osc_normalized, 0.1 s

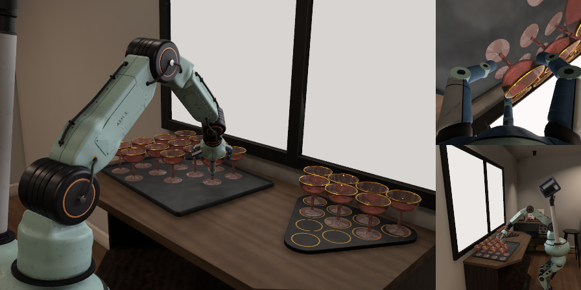R 634 246 85, 45 46 -77, 53 55 64, 87, tips 0 -32 147, 53 30 147, -53 30 147. Base. Camera -383 -818 581, 67 69 -28, 72 -70 2

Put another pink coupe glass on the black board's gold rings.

[0.002, 0.002, -0.003, 0.000, 0.000, 0.000, -0.23, 0.000, 0.000, 0.000, 0.000, 0.000, 0.000, 0.000, 0.000, 0.000, 0.000, 0.000, 0.000]
